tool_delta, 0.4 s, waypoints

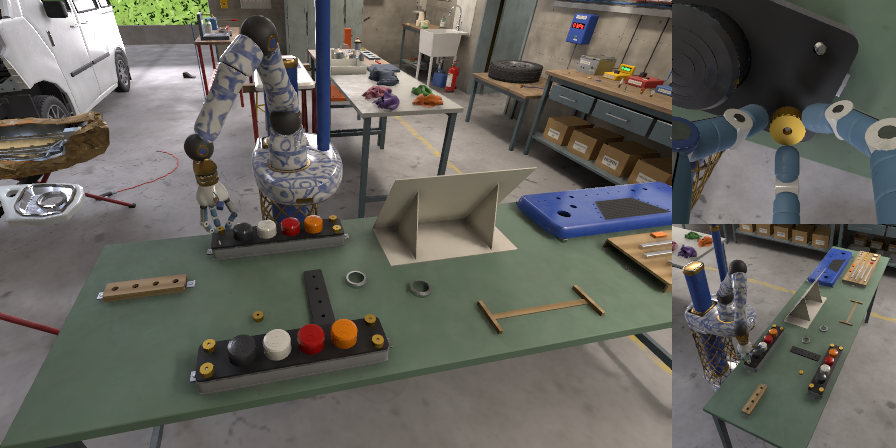R -342 626 894, 6 100 -1, -100 6 -3, 27, tips 0 -21 146, 19 12 146, -18 13 146. Base. Camera 700, 1 57 82, 100 -1 0

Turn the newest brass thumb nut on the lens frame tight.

R500500499500500398501t500498501i500500500m499500500 B500500500
